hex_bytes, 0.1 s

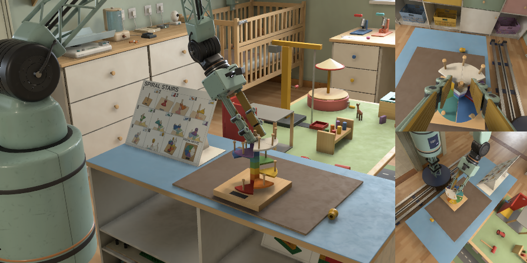R 164 612 1512, 46 80 -39, -65 0 -76, 48. Camera 839, -2 37 93, 100 4 0

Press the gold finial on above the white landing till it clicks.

8707F47C38717997C7BE8
